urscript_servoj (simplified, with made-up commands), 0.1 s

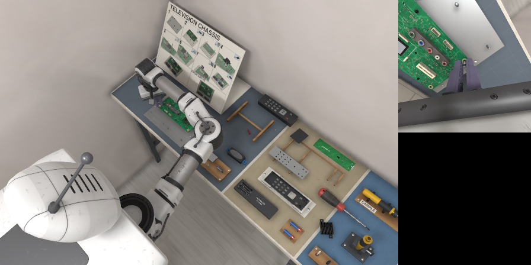R joints -3 93 -89 86 -88 91 -153, 637 414 40, 0 -1 -100, -88 47 -1, 8. Torso joints 540. Base. Camera 245 -395 1282, 28 41 -87, 70 -71 -10
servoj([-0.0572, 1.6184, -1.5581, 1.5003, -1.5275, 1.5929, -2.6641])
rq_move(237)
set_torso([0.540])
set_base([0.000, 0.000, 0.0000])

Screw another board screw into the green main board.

servoj([-0.0567, 1.6130, -1.5626, 1.4987, -1.5327, 1.5881, -2.6926])
rq_move(255)
